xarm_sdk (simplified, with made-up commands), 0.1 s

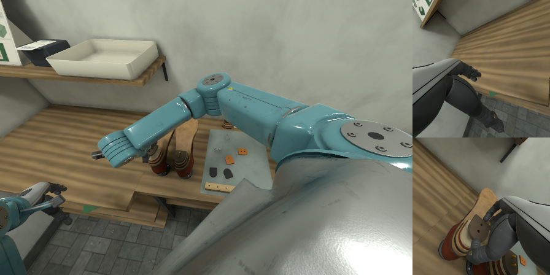R 487 -105 181, 11 -2 -99, 65 -75 9, 29, tips 16 17 107, 16 78 108, 6 45 63. L 482 184 187, 0 0 -100, -100 0 0, 96, tips 15 12 123, 21 -106 124, 4 -106 125. Base. Head -42 49. Camera 109 -52 629, 48 -44 -76, -67 -74 0
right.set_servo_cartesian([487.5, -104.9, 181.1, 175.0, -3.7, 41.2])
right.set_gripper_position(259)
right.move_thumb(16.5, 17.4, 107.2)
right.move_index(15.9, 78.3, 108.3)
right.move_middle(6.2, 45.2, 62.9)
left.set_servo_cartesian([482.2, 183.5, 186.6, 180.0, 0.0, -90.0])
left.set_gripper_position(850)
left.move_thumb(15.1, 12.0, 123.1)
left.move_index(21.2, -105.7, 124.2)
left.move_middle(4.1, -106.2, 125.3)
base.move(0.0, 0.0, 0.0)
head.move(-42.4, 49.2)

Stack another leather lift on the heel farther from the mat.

right.set_servo_cartesian([486.8, -105.6, 179.1, 175.0, -3.7, 41.2])
right.set_gripper_position(123)
right.move_thumb(15.5, 27.0, 104.4)
right.move_index(17.8, 66.9, 104.3)
right.move_middle(6.2, 45.4, 62.9)
head.move(-42.2, 49.2)
